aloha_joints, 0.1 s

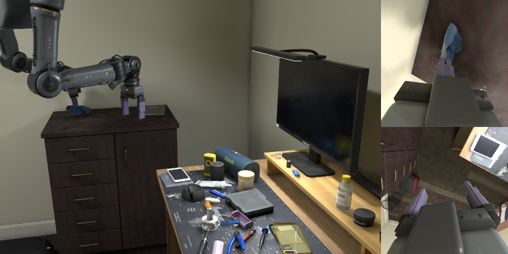R joints -15 -3 5 114 -10 -99 5, 345 -250 148, 0 0 -100, 0 -100 0, 94. L joints 11 16 13 63 -10 -61 -26, 507 496 47, 23 21 -95, -34 -90 -28, 2. Torso joints 668. Base. Camera -631 -1496 550, 70 66 -28, 68 -73 -2
[0.185, 0.285, 0.222, 1.107, -0.182, -1.063, -0.458, 0.02, -0.255, -0.051, 0.079, 1.989, -0.178, -1.734, 0.087, 1.00, 0.668, 0.000, 0.000, 0.000]

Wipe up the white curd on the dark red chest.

[0.135, 0.216, 0.320, 1.204, -0.281, -1.157, -0.458, 0.00, -0.255, -0.050, 0.078, 1.989, -0.178, -1.733, 0.088, 1.00, 0.668, 0.000, 0.000, 0.000]
